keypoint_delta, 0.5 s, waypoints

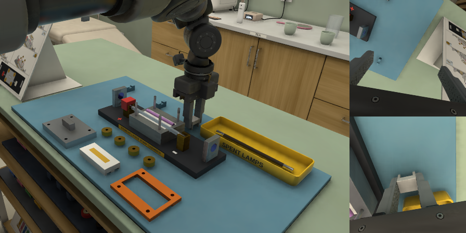R 71 376 681, 0 100 0, 70 0 71, 28. L -259 161 808, 0 100 0, -87 0 49, 110. Camera 1258, 3 48 88, 100 -7 0

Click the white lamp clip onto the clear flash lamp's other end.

R501470498503498504489500490 L500500500500500500500500500
